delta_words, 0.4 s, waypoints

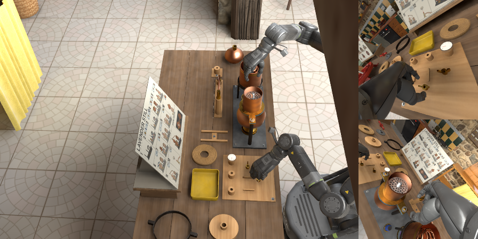R 263 1351 1430, 0 100 0, -91 0 -42, 27, tips 15 18 125, 15 76 125, 7 43 75, -10 40 66, -21 39 60. L 265 1584 1052, -3 100 -1, 92 3 39, 24, tips 15 -19 124, 15 -74 125, 7 -43 74, -10 -40 66, -22 -39 59. Base. Camera 1636, -4 75 66, 100 5 0

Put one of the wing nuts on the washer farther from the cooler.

R right 0 tipaway 0 close 1t500499500i500500500m500500500r500499500l500500500 L down 28 near 1 close 10t500492500i500509500m500500500r500500500l500500500 B500500500
